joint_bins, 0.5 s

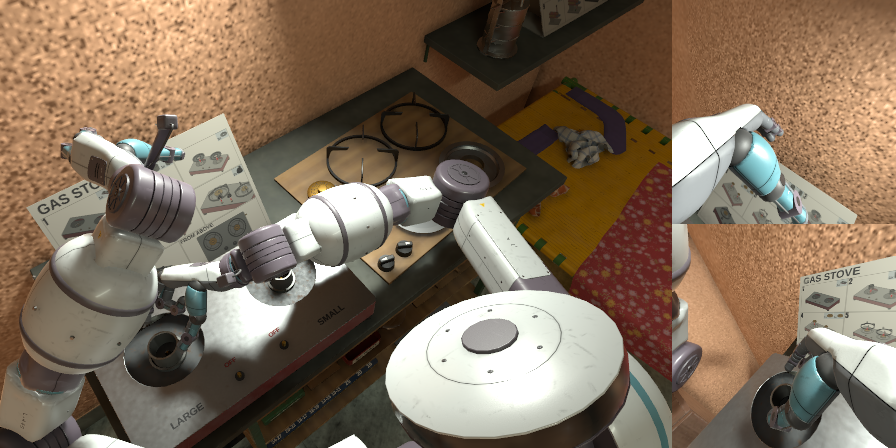R joints 116 14 -78 114 -121 52 -88, 554 346 135, -35 63 -69, 87 49 1, 48, tips 21 11 153, 21 104 155, 9 54 85. L joints 113 51 -32 124 42 -107 109, 738 281 412, 70 -38 -61, -55 -83 -11, 119, tips 21 13 152, 30 -130 154, 6 -130 154. Torso joints 290. Camera 64 254 1013, 52 -27 -81, -44 -90 2

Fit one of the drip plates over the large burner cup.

128 175 141 163 131 135 143 121 128 126 128 128 130 128 128 129 131 128 128 128 128 128 128 128 255 128 128 128 128 128 128 128 128 128 128
